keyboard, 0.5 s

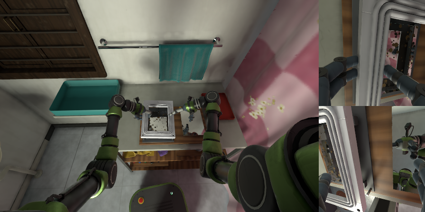R 141 764 458, -39 92 -1, 92 39 1, 126, tips 0 -75 145, 12 74 147, -12 74 147. L -94 774 466, 30 94 14, 95 -30 -2, 37, tips 0 26 144, 12 -28 146, -12 -28 146. Base. Head -11 54. Camera 1662, 0 81 58, 100 0 0

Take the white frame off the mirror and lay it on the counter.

R> x27 thumb 0 18 0 index 0 -18 0 middle 0 -18 0 L> a86 f2 s18 l1 x15
